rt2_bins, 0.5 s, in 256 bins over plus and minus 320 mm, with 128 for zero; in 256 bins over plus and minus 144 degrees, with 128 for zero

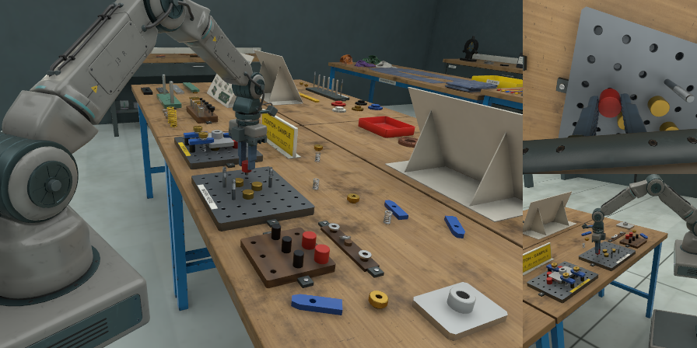R 640 163 68, 0 0 -100, -1 -100 0, 28. Base. Camera -43 -583 460, 65 65 -39, 72 -70 3

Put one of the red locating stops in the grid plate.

0 128 128 121 128 128 128 255 128 128 128
